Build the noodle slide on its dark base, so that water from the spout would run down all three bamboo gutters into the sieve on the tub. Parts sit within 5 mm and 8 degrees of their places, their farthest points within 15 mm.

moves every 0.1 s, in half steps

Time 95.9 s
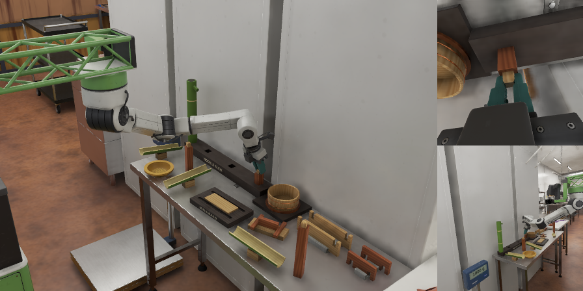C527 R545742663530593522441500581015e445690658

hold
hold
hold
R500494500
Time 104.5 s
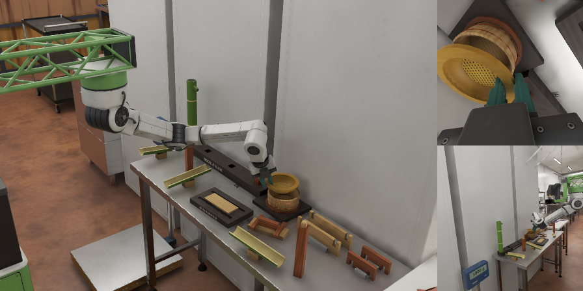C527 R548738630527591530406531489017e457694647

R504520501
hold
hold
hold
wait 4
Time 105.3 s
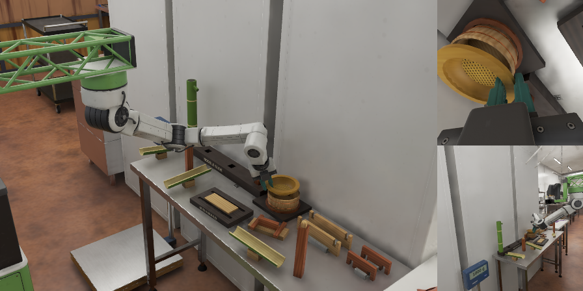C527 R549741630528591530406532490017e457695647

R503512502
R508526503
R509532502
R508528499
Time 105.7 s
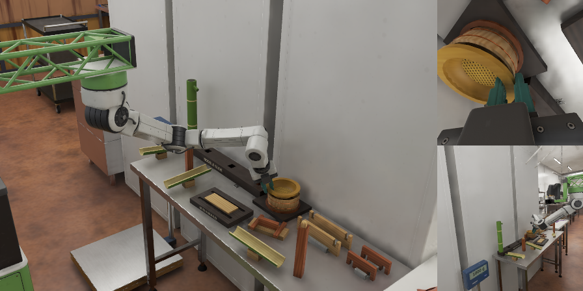C527 R550745630527591530406532490017e457696645

R506524499
R504518501500500500517
R502510501
hold
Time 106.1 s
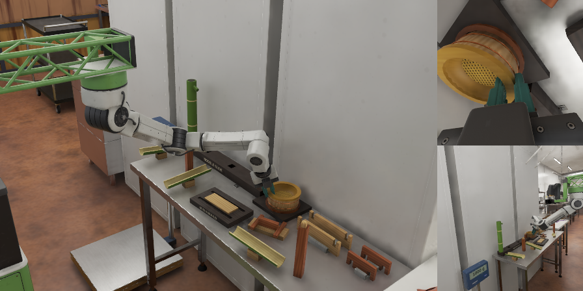C527 R551749630527591530406532490017e458697644

hold
hold
hold
hold
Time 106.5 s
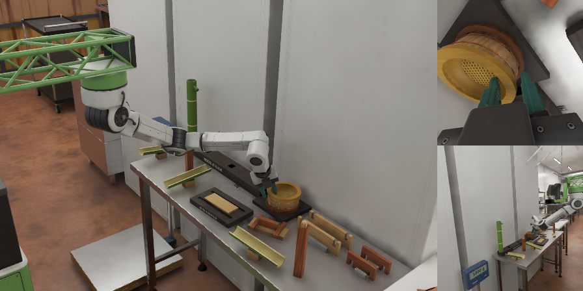C527 R551750630527591530406532490034e458697644

hold
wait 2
R494484498
R491466496
R489450484494494501500
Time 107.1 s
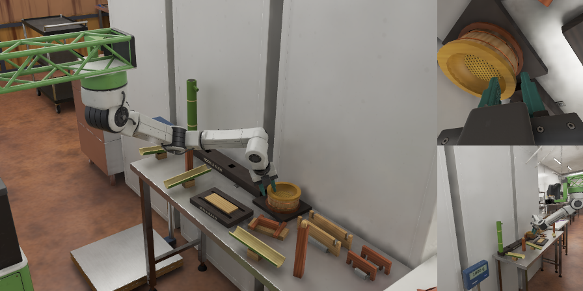C527 R550745630527591530406532489034e457696645

R491442466490488503500
R494444438485482504500
R497450418480476503500e541490476
R496458406478472503500e541496469
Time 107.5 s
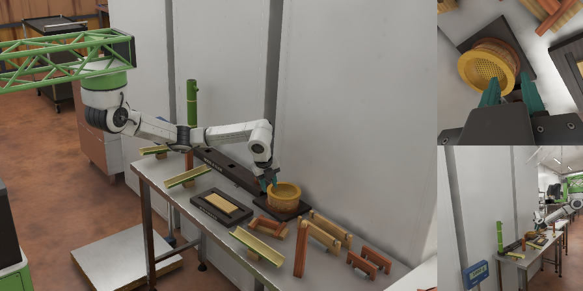C527 R549734616522595522408528472034e463694643

R497462405476472502500e538500463
R497466402474472501500
R498466403476472499500e534498465
R499466402476472499500e535480481
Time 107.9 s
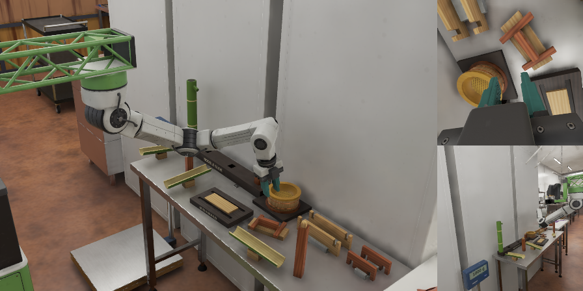C527 R548727596518598509416521450034e470694635

R499466402475472496500e533476483
R498466400475474496500e530480480
R499466399475474493500e528486476
R501464400476474492500e524498468
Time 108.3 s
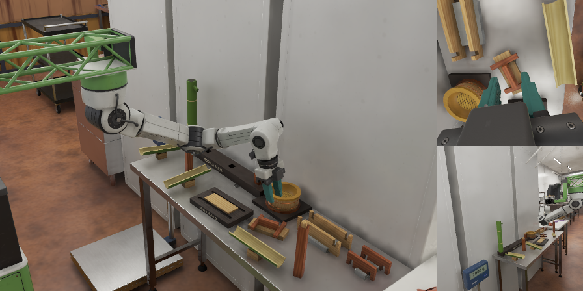C527 R548719575522598496428513431034e477690631

R500464397476474492500e521510459
R501464396474474491500e521512453
R503464397476474489500
R503464404480476487500
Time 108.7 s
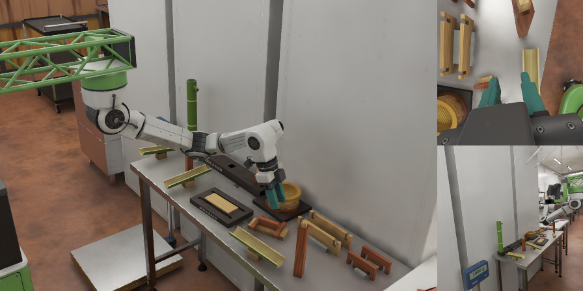C527 R548712553530594484443504418034e482692621

R502468414481478488500
R501476436486484489500
R501484458490490493500
R500492480
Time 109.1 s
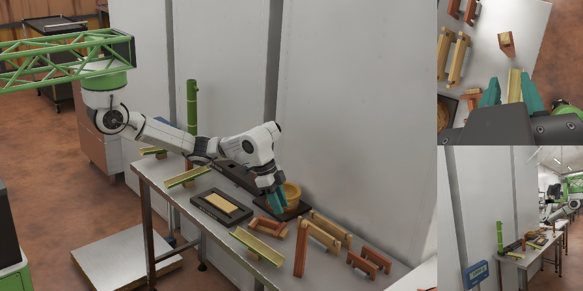C527 R549707541538590480453500412034e484693614

R500496493498498499500
hold
hold
hold
R515500494
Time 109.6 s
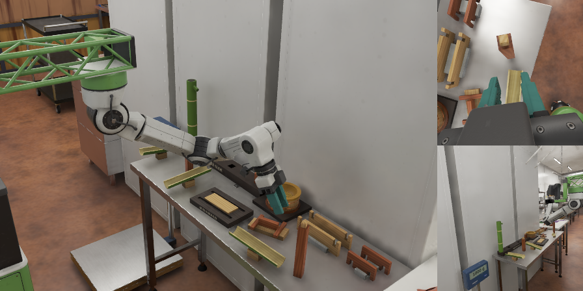C527 R549707541538590480453500412034e484693613

R532502484
R556504472
R569508465
R567516465
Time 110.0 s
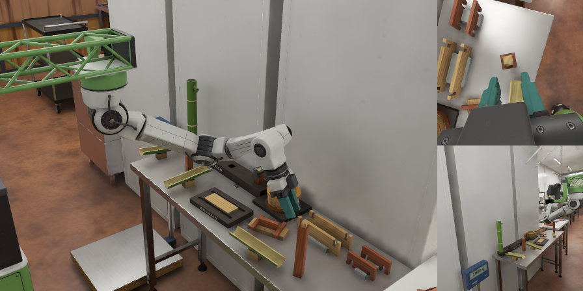C527 R559708536538590480453500412034e489689607

R553526473500500500489
R533528483
R519526492
R508516496500500497500
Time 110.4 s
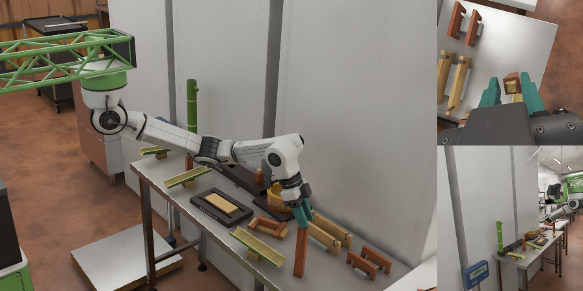C527 R567714531538590480453500412034e491687601

hold
hold
hold
R499500502500500500474
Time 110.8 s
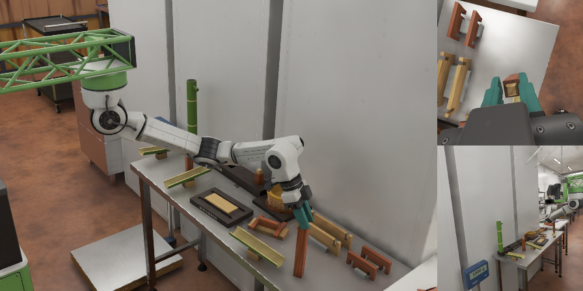C527 R567714531539590480453500412023e491688601

hold
hold
hold
hold
R500480500
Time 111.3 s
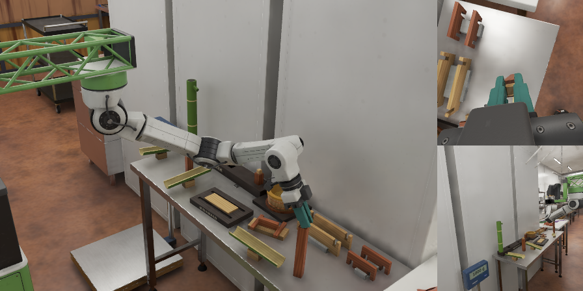C527 R567714531539590479453500412015e491688601

R498458503
R492428514500498500500e515464514
R484414531500494500500e512460527
R474416558500490500500
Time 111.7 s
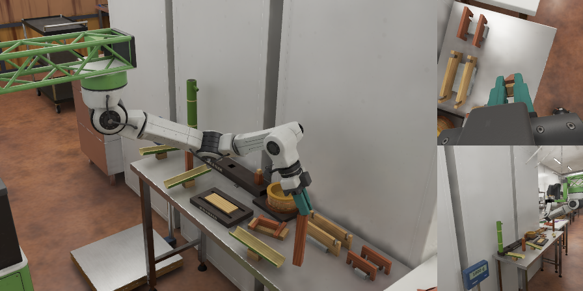C527 R566702535539590480455500411015e493682604

R462434579500486500500
R453458595499482502500
R450476603499482502500e464514573
R450488605500482500500e458500591
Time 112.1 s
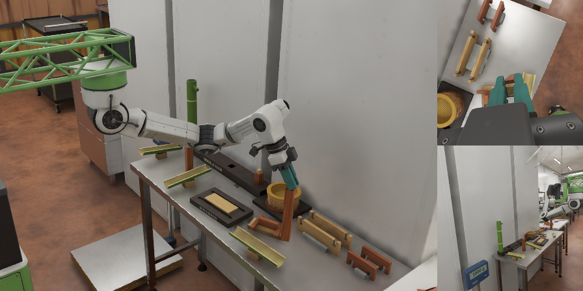C527 R557692553541590484465500406015e489682618

R449494607502480501500e453480605
R446498607502480501500e447466610
R446500607499480502500e437462610
R448500609499482502500e431472598
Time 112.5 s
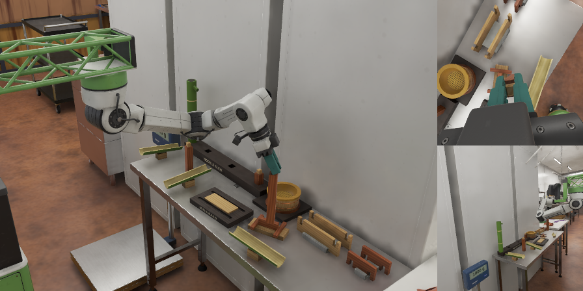C527 R546691575543590491479500402015e478677640

R448498609500482500500e425472589
R447498606502480501500e422484576
R447498606502480501500e420498562
R449498607499480502500e412498559
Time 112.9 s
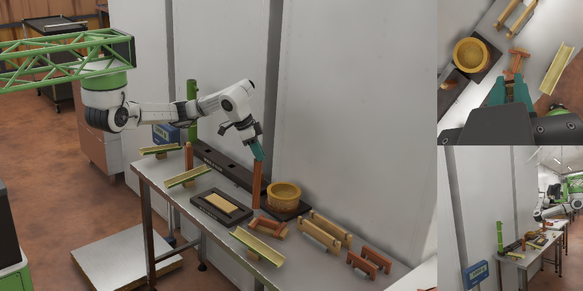C527 R535691598544590497492500400015e461674656

R448498609500480500500e407486560
R447496606500482500500e406488551
R447498606502482501500
R447496606500480500500
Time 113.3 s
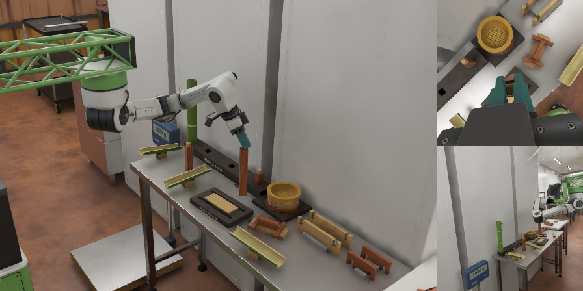C527 R524690620544590503506500400015e441673667

R447496606500480500500
R447498606500482500500e411506518
R447498606502482501500e414502515
R447498606502480501500e417502510
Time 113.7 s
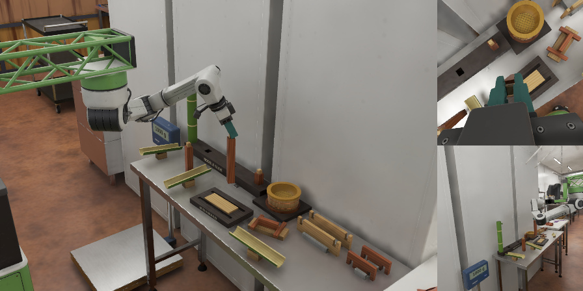C527 R513690643543590509520500402015e423675671

R447498606500480500500e425504503
R447498606500480500500e426504502
R447496606500480500500e433500499
R447496606500480500500e437498497
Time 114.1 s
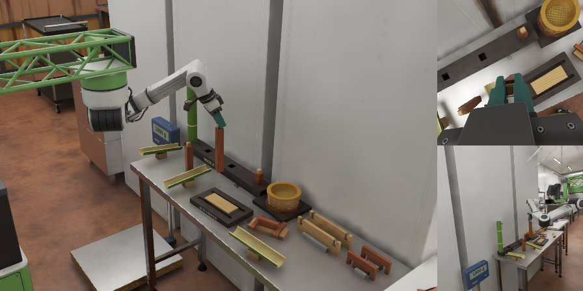C527 R502690665541590515534500406015e407676671

R447496606500482500500e444498495
R447498606500482500500e449496494
R447498606502480501500e455492496
R446502605502480501500e459498494
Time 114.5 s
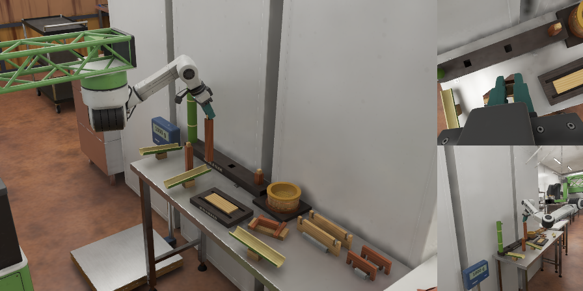C527 R491689688539590520546500411015e396675670

R447510603500480500500e465500493
R451526594500482500500e467508490
R460538580503486500500e476514489
R474542551502490501500e484520488
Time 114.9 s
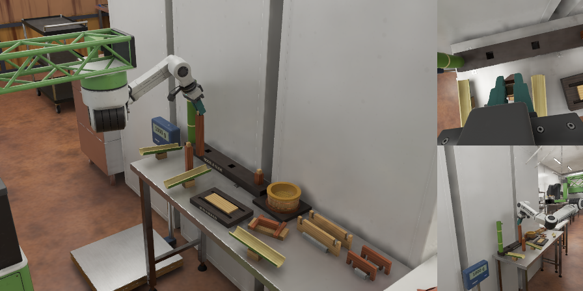C527 R481694707536590525557500418015e389676669

R487538523e492518491
R498522506500498500500
R499506502
hold
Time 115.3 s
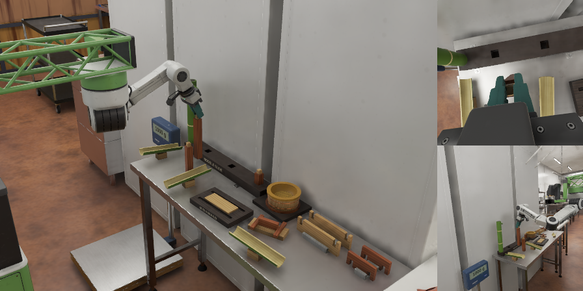C527 R480700711535590526559500419015e388679667

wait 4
R501500498
hold
hold
hold
R506498515
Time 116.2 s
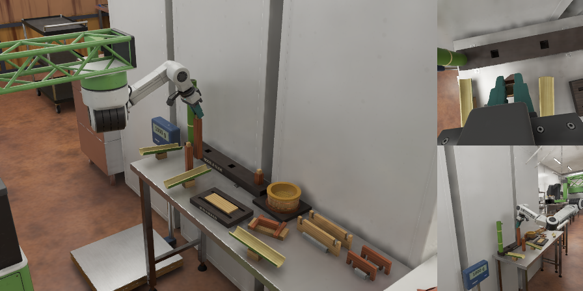C527 R480700711535590526559500419015e388679667

R515500536
R526500562
R533502583
R538506592
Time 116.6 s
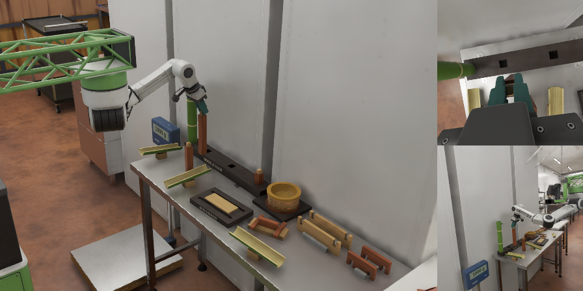C527 R486700725535590525559500419015e396675670

R537510591
R528516569
R516522542
R507522518e510500500
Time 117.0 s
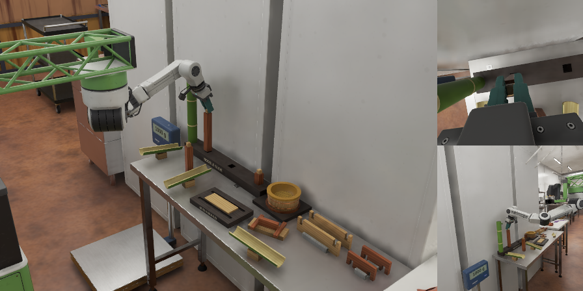C527 R491704737535590526559500419015e407672673

R502518504e500500500
R500518500
R500524500
R500532500
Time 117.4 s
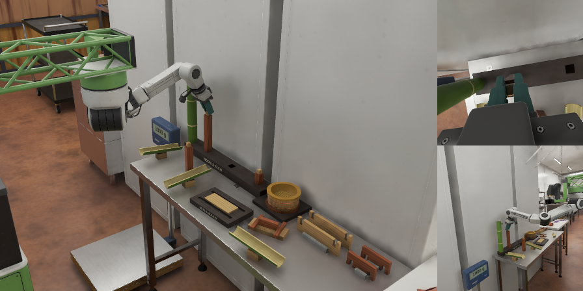C527 R491707738535590526559501419015e407672673

R500538497
R500542497
R500544500
R500542500
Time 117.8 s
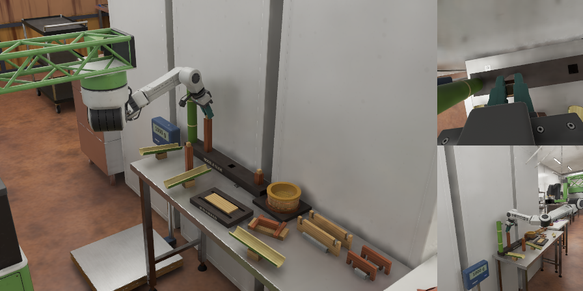C527 R491712738535590526559500419015e407675672

R501540498
R501532498
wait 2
R501516498
R501500498
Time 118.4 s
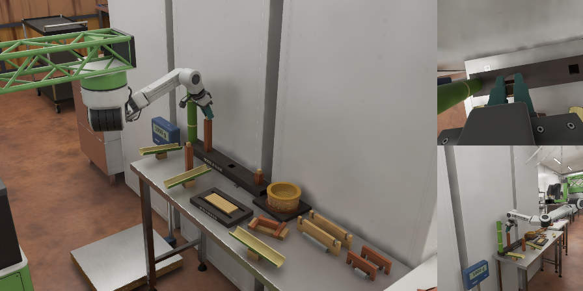C527 R491713738535590526559500419015e407676671

R500496500
R500496500500500500516
hold
hold
hold
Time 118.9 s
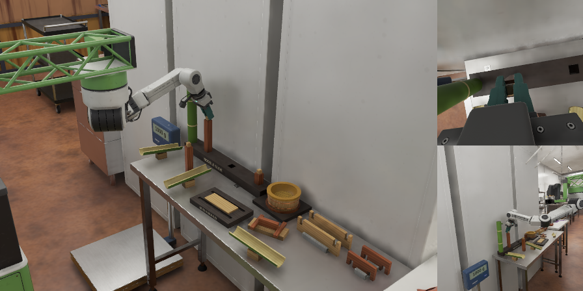C527 R491712738535590526559500419016e407676671

hold
hold
R500498500
R500484500
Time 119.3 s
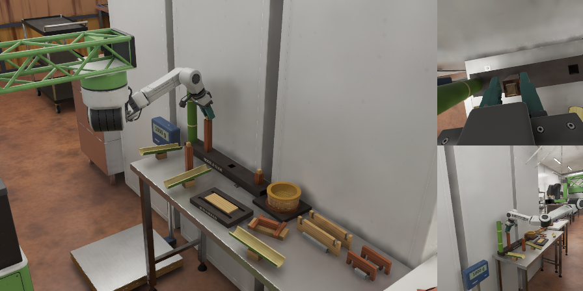C527 R491712738535590526559500419031e407675671

R496468495
R481466473499504502500
R462476451499506502500e446508492
R445498430499508502500e426528482
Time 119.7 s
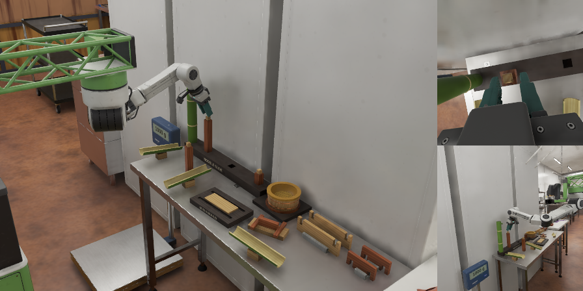C527 R487706733535590525557501418031e401675671

R436518419499510502504e420544470
R434532415496510502500e422552461
R434536415496510502500e425550456
R434538415498512503500e427550450
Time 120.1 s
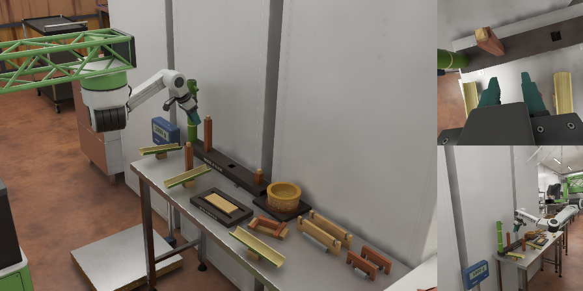C527 R474711716536591522552500414035e385685664

R436536416498512503500e431548445
R440536420496510502500e440544444
R444534428496508502500
R457526445499506502500
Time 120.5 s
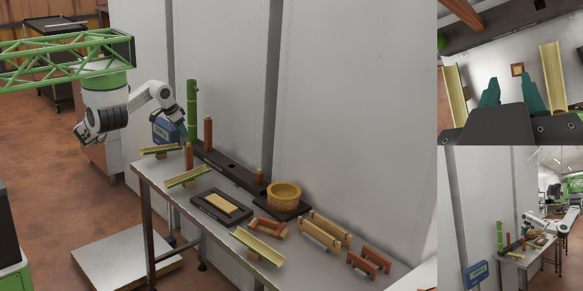C527 R463718701536591519546500411035e372694652

R472516464499504502500
R486508482
hold
hold
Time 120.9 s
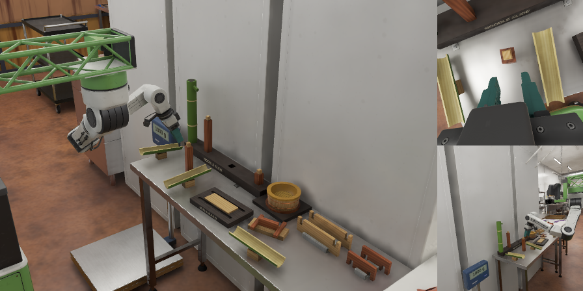C527 R458721695536592518544500410035e368697648

hold
R512502504
R526506512
R543510520500502500500
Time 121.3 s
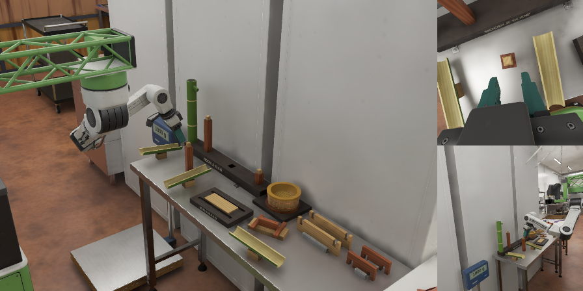C527 R461721696536592517544500410035e371696650

R549516525
R544524521
R534530515500498500487
R520530510
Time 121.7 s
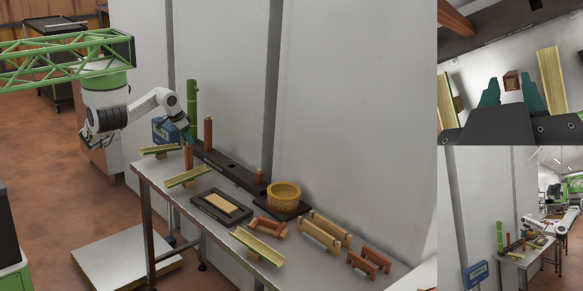C527 R469726700536592517543500410035e378697653

R511524506
R506512502
hold
hold
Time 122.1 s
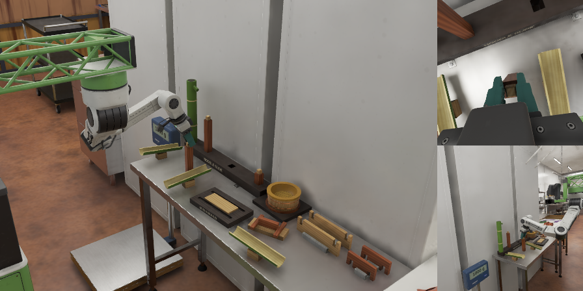C527 R471729701536592517544500410022e380698653

R498500499500500500485
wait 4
R500500500
hold
hold
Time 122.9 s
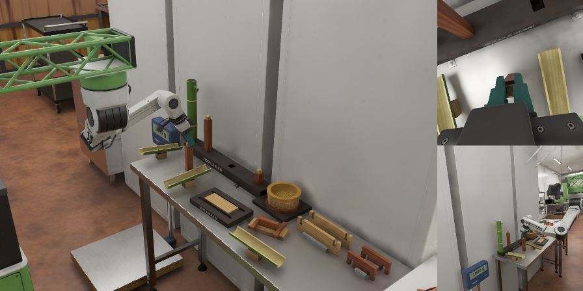C527 R471729701536592517544500410015e380698653

R500484500e496486509
R503466500
R510444500
R522430497500496500500
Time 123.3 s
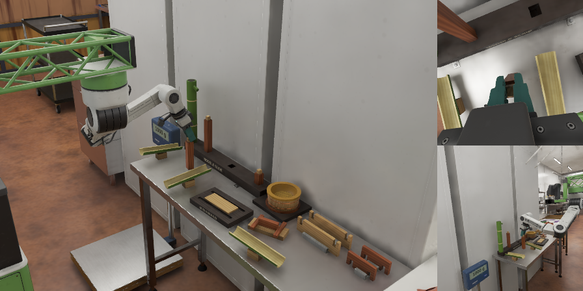C527 R472721701535592517544500410015e380694656

R542426497500492500500
R562432494500488500500
R579448492500484500500
R587466491501482498500e573466536
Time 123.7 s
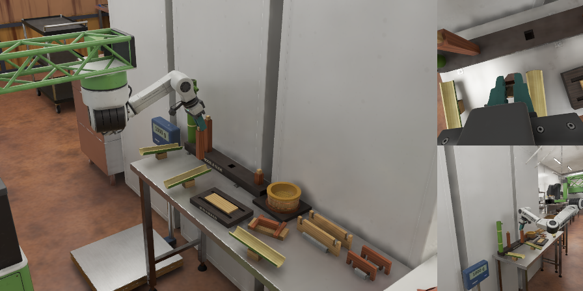C527 R486708699533592520553500415015e390686664

R579496492501484498500
R560522493500488500500
R535534497500492500500
R516530499
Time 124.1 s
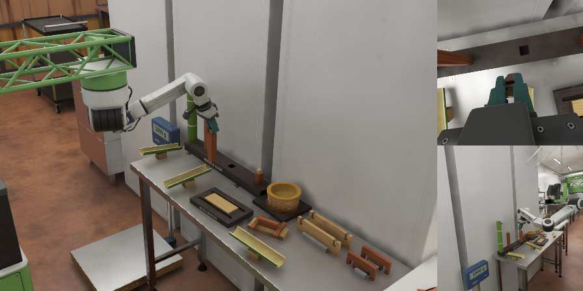C527 R496712698532592523559500419015e401685667

R503516500
hold
hold
hold
R514500501
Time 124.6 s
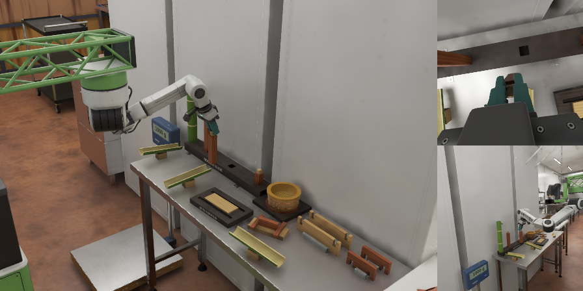C527 R497714698532592523559500419015e402686666

R535502504
R561502506
R578504506
R581510506
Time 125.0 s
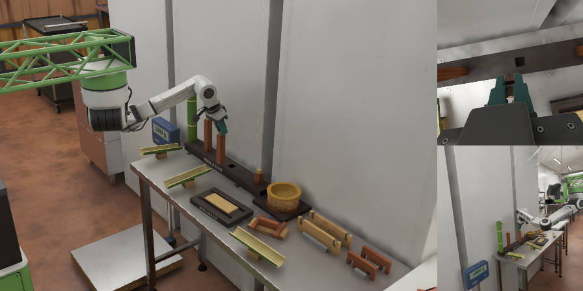C527 R506715699532592523559500419015e412684668

R571516506e560486503
R544520505e537492501
R519522502
R503520500
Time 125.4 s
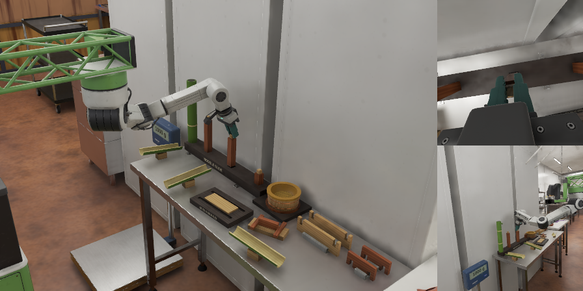C527 R518719701532592523559500419015e421683668

R501518498
R500518500
R498528499
R498534499
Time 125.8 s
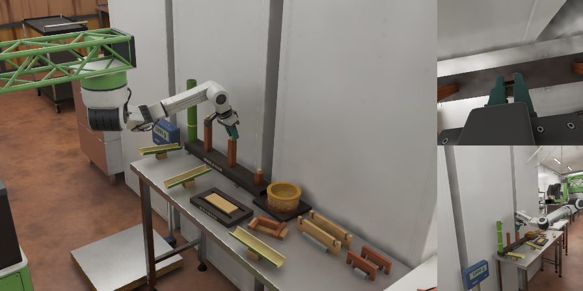C527 R519722700532592523559500419015e421684667

R498538499
R500540500
R500542500
R498540499
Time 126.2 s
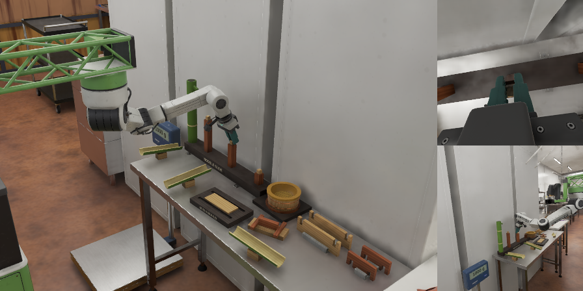C527 R518727700532592523559499419015e420687666

R498536499
R498534499
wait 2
R500516500
R500502500
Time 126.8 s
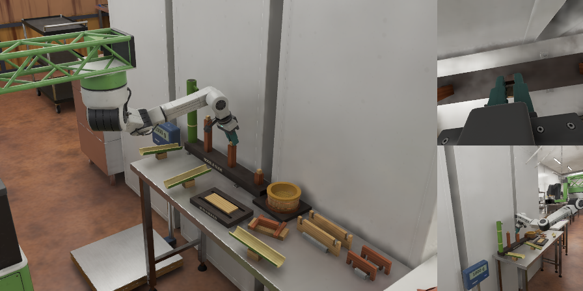C527 R518727700533592523559499419015e420688666

R500498500
R500498500502500501516
hold
hold
